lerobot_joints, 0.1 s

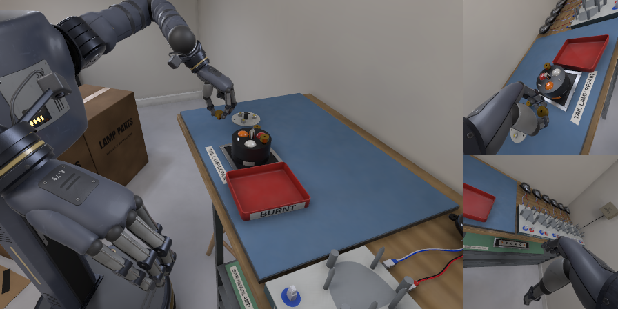R joints 69 70 -45 136 70 -95 58, 430 -261 208, 0 0 -100, 100 0 0, 96, tips 15 -12 123, 21 106 124, 4 106 125, -13 107 122, -28 104 102. L joints 130 76 -132 137 61 -63 65, 434 273 123, 0 0 -100, -100 6 0, 16, tips 15 -30 124, 24 -61 126, 6 -61 125, -10 -43 56, -22 -42 51. Torso joints 692. Base. Camera 595 -430 497, -14 79 -59, 98 18 1
{"right_j1.pos": 68.8, "right_j2.pos": 69.8, "right_j3.pos": -44.6, "right_j4.pos": 136.2, "right_j5.pos": 70.2, "right_j6.pos": -94.8, "right_j7.pos": 58.1, "right_grip.pos": 100, "right_thumb_x.pos": 15.0, "right_thumb_y.pos": -12.0, "right_thumb_z.pos": 123.1, "right_index_x.pos": 21.1, "right_index_y.pos": 105.7, "right_index_z.pos": 124.2, "right_middle_x.pos": 4.0, "right_middle_y.pos": 106.3, "right_middle_z.pos": 125.3, "right_ring_x.pos": -12.5, "right_ring_y.pos": 106.7, "right_ring_z.pos": 121.6, "right_little_x.pos": -28.1, "right_little_y.pos": 104.4, "right_little_z.pos": 102.2, "left_j1.pos": 129.8, "left_j2.pos": 76.1, "left_j3.pos": -131.5, "left_j4.pos": 137.5, "left_j5.pos": 60.9, "left_j6.pos": -62.6, "left_j7.pos": 64.9, "left_grip.pos": 17, "left_thumb_x.pos": 14.8, "left_thumb_y.pos": -30.3, "left_thumb_z.pos": 123.7, "left_index_x.pos": 23.5, "left_index_y.pos": -61.5, "left_index_z.pos": 125.6, "left_middle_x.pos": 5.9, "left_middle_y.pos": -61.0, "left_middle_z.pos": 125.2, "left_ring_x.pos": -9.9, "left_ring_y.pos": -43.0, "left_ring_z.pos": 55.9, "left_little_x.pos": -21.7, "left_little_y.pos": -41.6, "left_little_z.pos": 51.0, "t1.pos": 691.9, "forward.pos": 0.0, "left.pos": 0.0, "turn_left.pos": 0.0}

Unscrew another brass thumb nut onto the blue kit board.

{"right_j1.pos": 68.8, "right_j2.pos": 69.7, "right_j3.pos": -44.7, "right_j4.pos": 136.2, "right_j5.pos": 70.1, "right_j6.pos": -94.9, "right_j7.pos": 58.0, "right_grip.pos": 100, "right_thumb_x.pos": 14.9, "right_thumb_y.pos": -12.0, "right_thumb_z.pos": 123.1, "right_index_x.pos": 21.1, "right_index_y.pos": 105.6, "right_index_z.pos": 124.3, "right_middle_x.pos": 3.9, "right_middle_y.pos": 106.3, "right_middle_z.pos": 125.3, "right_ring_x.pos": -12.6, "right_ring_y.pos": 106.7, "right_ring_z.pos": 121.6, "right_little_x.pos": -28.2, "right_little_y.pos": 104.3, "right_little_z.pos": 102.2, "left_j1.pos": 129.0, "left_j2.pos": 85.7, "left_j3.pos": -132.7, "left_j4.pos": 134.2, "left_j5.pos": 70.8, "left_j6.pos": -52.9, "left_j7.pos": 32.1, "left_grip.pos": 1, "left_thumb_x.pos": 16.4, "left_thumb_y.pos": -46.1, "left_thumb_z.pos": 118.8, "left_index_x.pos": 21.4, "left_index_y.pos": -49.2, "left_index_z.pos": 121.4, "left_middle_x.pos": 5.9, "left_middle_y.pos": -55.7, "left_middle_z.pos": 123.5, "left_ring_x.pos": -10.1, "left_ring_y.pos": -43.2, "left_ring_z.pos": 55.8, "left_little_x.pos": -21.3, "left_little_y.pos": -41.5, "left_little_z.pos": 51.0, "t1.pos": 692.0, "forward.pos": 0.0, "left.pos": 0.0, "turn_left.pos": 0.0}
